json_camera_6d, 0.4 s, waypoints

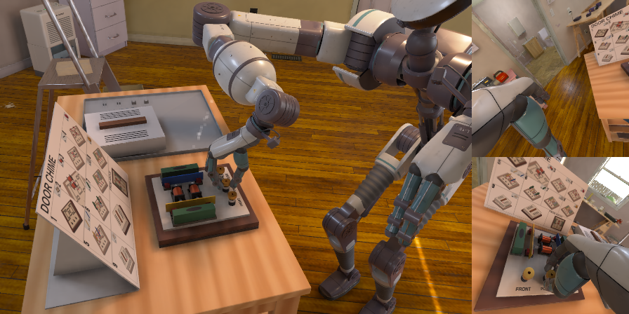R -24 67 1073, -3 83 56, -99 -10 9, 13, tips 21 41 153, 34 75 153, 9 75 154. L 305 89 664, -5 82 57, 72 -37 59, 119, tips 22 14 152, 30 -130 154, 6 -130 154. Base. Camera 732, 5 -82 -57
{"right": {"position": [-0.024, 0.067, 1.073], "rotation": [-0.127, 0.552, -0.824, -0.991, -0.097, 0.088], "gripper": 0.013, "thumb": [0.021, 0.041, 0.153], "index": [0.034, 0.075, 0.153], "middle": [0.009, 0.075, 0.154]}, "left": {"position": [0.305, 0.089, 0.664], "rotation": [-0.696, -0.437, 0.570, 0.717, -0.369, 0.592], "gripper": 0.119, "thumb": [0.022, 0.014, 0.152], "index": [0.030, -0.130, 0.154], "middle": [0.006, -0.130, 0.154]}, "base": [0.000, 0.000, 0.000]}

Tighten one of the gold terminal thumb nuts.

{"right": {"position": [-0.025, 0.067, 1.072], "rotation": [-0.560, 0.460, -0.689, -0.827, -0.355, 0.435], "gripper": 0.000, "thumb": [0.024, 0.058, 0.148], "index": [0.033, 0.068, 0.152], "middle": [0.008, 0.065, 0.150]}, "left": {"position": [0.304, 0.089, 0.663], "rotation": [-0.695, -0.439, 0.569, 0.717, -0.368, 0.592], "gripper": 0.119, "thumb": [0.022, 0.014, 0.152], "index": [0.030, -0.130, 0.154], "middle": [0.006, -0.130, 0.154]}, "base": [0.000, 0.000, 0.000]}
